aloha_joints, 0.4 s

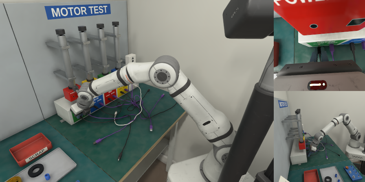R joints -54 39 80 -19 34 34, 521 567 52, 43 28 -86, 55 -84 0, 11. Torso joints 329. Base. Camera -268 484 616, 83 -26 -49, -30 -95 0
[-0.942, 0.674, 1.396, -0.330, 0.585, 0.593, 0.10, 0.329, 0.000, 0.000, 0.000]

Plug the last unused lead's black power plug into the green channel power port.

[-0.936, 0.697, 1.357, -0.327, 0.592, 0.582, 0.00, 0.329, 0.000, 0.000, 0.000]
